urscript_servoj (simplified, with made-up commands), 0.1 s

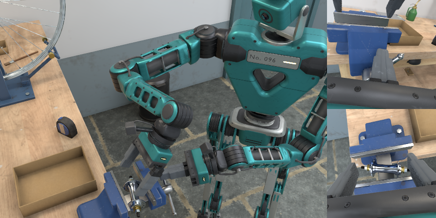R joints 80 43 -73 100 -133 105 91, 553 -283 156, 42 -42 -80, -71 -71 0, 94. L joints 25 -10 -45 87 36 -34 157, 474 -229 95, 46 -87 -17, -88 -47 0, 0. Torso joints 216. Camera 1047 -21 841, -73 -26 -64, -33 94 -1
right: servoj([1.3889, 0.7526, -1.2665, 1.7368, -2.3290, 1.8297, 1.5881])
right: rq_move(0)
left: servoj([0.4421, -0.1704, -0.7780, 1.5203, 0.6253, -0.5949, 2.7475])
left: rq_move(255)
set_torso([0.216])

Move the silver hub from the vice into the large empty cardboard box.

right: servoj([1.3856, 0.7505, -1.2566, 1.7147, -2.3037, 1.8250, 1.5723])
left: servoj([0.4441, -0.1681, -0.7782, 1.5194, 0.6311, -0.5939, 2.7454])
left: rq_move(252)
